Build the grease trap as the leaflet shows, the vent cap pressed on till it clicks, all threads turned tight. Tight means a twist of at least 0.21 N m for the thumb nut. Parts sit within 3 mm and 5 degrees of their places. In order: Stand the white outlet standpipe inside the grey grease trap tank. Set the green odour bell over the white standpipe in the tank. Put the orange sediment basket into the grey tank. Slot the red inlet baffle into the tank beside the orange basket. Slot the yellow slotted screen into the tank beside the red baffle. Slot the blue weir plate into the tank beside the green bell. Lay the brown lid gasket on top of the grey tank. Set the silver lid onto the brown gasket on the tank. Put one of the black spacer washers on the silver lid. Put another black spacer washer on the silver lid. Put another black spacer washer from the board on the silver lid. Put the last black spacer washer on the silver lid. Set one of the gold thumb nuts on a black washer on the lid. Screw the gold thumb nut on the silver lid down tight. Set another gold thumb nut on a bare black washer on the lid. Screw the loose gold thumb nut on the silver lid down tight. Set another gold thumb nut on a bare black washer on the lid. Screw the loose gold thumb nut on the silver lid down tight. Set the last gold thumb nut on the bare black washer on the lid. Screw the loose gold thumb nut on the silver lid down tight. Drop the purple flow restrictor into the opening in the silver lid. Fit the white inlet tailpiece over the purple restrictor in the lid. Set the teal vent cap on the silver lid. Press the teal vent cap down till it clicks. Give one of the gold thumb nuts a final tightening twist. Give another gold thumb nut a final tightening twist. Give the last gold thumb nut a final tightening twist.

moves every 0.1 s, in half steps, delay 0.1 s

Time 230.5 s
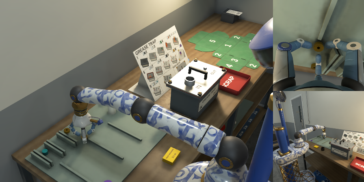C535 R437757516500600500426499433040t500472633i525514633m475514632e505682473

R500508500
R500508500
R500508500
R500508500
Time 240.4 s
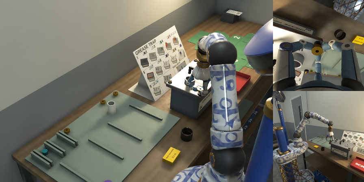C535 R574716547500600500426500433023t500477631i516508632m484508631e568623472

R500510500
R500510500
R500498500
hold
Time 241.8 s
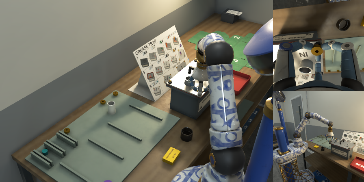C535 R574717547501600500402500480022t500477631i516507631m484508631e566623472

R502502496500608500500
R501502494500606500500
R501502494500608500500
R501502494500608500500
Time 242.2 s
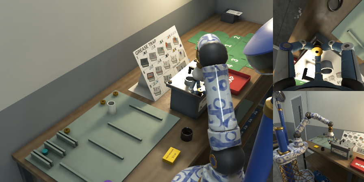C535 R574717548501600500417501556022t500478631i515508631m483508631e561624473

R500502493500608500500e470508502
R499502491500610500500
R499502491500610500500
R499502491500606500500
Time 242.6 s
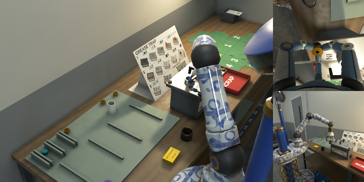C535 R574717548501600500484500599022t500479630i515509631m483509631e556626473

R496502491500606500500m509490494
R496502491500608500500
R496502491501608502500
R494502492500608500500e465514502
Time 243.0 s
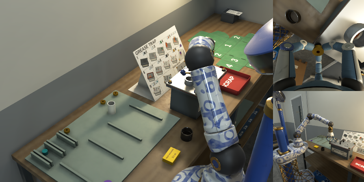C535 R575717548501600500559500581022t500480630i516510632m484510631e551628474

R494502492500608500500e463518504
R493502493500608500500e465518502
R493502493500606500500e468518503
R491502494500608500500e466520504
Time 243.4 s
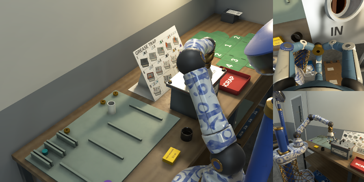C535 R575717548501600500599499514022t500479630i517509632m485510631e544632475

R491502494500608500500e466522504
R491502497500606500500
R491504497500606500500
R492502499500606500500
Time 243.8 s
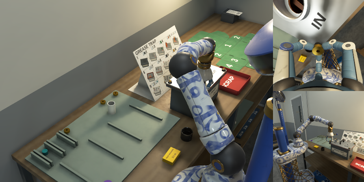C535 R575717547501600499579499439022t500479631i518508632m486509631e538636477

R492502499500608500500t500508496i490493494m505490495
R493504500502608499500e469532507
R494502499500606500500
R496502501500600500500t500507496i490495494m504490495
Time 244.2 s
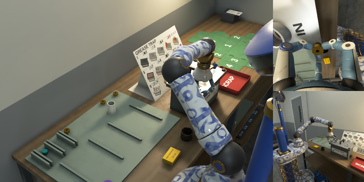C535 R574717547501600500511500401022t500478631i518507631m486509631e532642478

R496504501500564500500
hold
hold
hold
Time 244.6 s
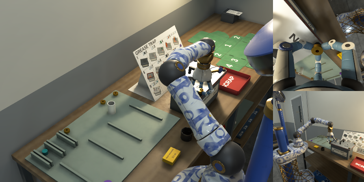C535 R574717547501600500473500404022t500477631i517507631m485507631e529645479

R500500500500500500500
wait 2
R498500501
R500500500
Rt500509495i492494495
hold
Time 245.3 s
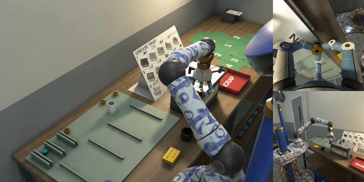C535 R574717547501600500473500404022t500477631i516507631m484507631e530645479

hold
R498502501t500506497i494496497m504494497
R497502502500496500500t500502499i498499499m501498499
R497502502500488500500t500499500i501500500m499500500
R497502502500474500500t500499500i501500500m499500500
R498502501500442500500t500498500i501500500m498501500
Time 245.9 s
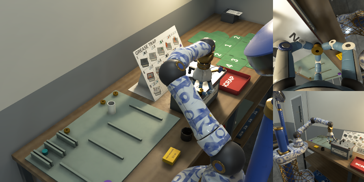C535 R574717547501600500480500402025t500475631i517509631m484508631e530645479

R498502501499410498500t500498500i502500500m498501500
R498502501499392498500t500496500i503501499m496502500
R498500501498390501500i503500499
R500500500498390501500t500499500i502499499m498501500e525476494
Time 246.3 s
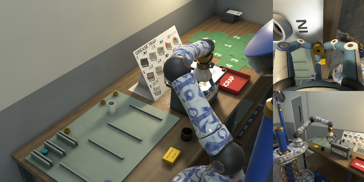C535 R574718547501600499545499411032t500472631i521511632m481509631e534640478

R500500500500392500500t500501500
R500500500500390500500
R500498500500390500500t500501500i499498499
R500498500500390500500
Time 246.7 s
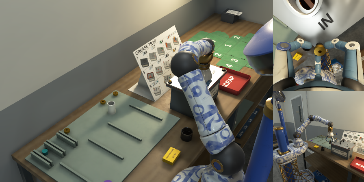C535 R574718547501600499596499471034t500472631i523511631m480509631e540635476

R499500498500390500500i498498499
R499500498500392500500e525486494
R500498500500390500500
R500498500498390501500i498499500
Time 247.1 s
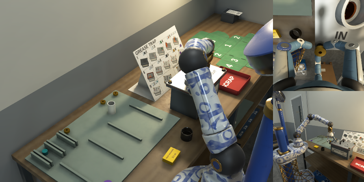C535 R574718547501600500586499551033t500473631i522510631m480509631e546630474

R500498500498392501500
R501500502500392500500i499500500
R500500500500392500500
R499498498500390500500m502501500
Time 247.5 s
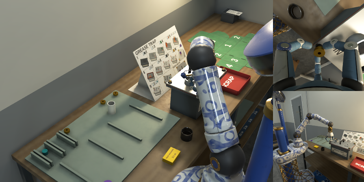C535 R574718547501600500522500598033t500473631i520509631m478509631e552627474

R498498501500390500500i501501501
R498500501500392500500i501501500
R498500501499392498500m504501499
R499500498499390498500
